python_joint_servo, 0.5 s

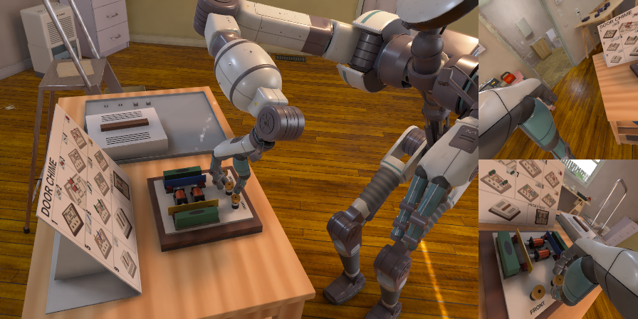R joints 141 38 -113 120 78 -106 152, 647 -179 65, -1 -1 -100, 29 -96 1, 25, tips 20 35 153, 34 81 155, 9 82 155. L joints 129 70 -66 129 76 -94 61, 617 291 294, 0 0 -100, -100 -9 0, 119, tips 22 14 152, 30 -130 154, 6 -130 154. Torso joints 313. Base. Camera 1180 470 732, -54 -62 -57, -78 63 5
right.servo_j([2.455, 0.662, -1.971, 2.097, 1.364, -1.856, 2.657])
right.gripper.move(0.025)
right.move_thumb(0.020, 0.035, 0.153)
right.move_index(0.034, 0.081, 0.155)
right.move_middle(0.009, 0.082, 0.155)
left.servo_j([2.253, 1.227, -1.145, 2.254, 1.327, -1.641, 1.056])
left.gripper.move(0.119)
left.move_thumb(0.022, 0.014, 0.152)
left.move_index(0.030, -0.130, 0.154)
left.move_middle(0.006, -0.130, 0.154)
torso.move(0.313)
base.move(0.000, 0.000, 0.000)

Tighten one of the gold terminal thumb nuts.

right.servo_j([2.531, 0.883, -2.063, 2.294, 0.967, -1.413, 1.844])
right.gripper.move(0.026)
right.move_thumb(0.021, 0.034, 0.153)
right.move_index(0.034, 0.082, 0.155)
right.move_middle(0.009, 0.081, 0.155)
left.servo_j([2.249, 1.227, -1.148, 2.254, 1.324, -1.637, 1.056])
torso.move(0.314)
